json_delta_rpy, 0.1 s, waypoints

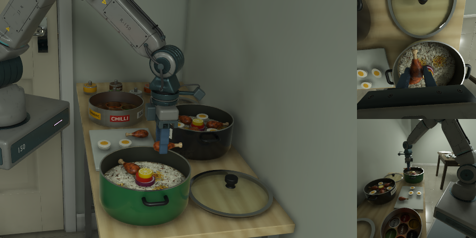R 581 -54 144, 0 0 -100, 52 -85 0, 32. Base. Camera 886 -1059 668, -23 89 -39, 96 28 7

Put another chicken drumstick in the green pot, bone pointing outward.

{"arm": {"position": {"x": 12.2, "y": -15.7, "z": -1.6}, "rotation": {"roll": -0.2, "pitch": 0.3, "yaw": 3.1}, "grip": 0.27}}
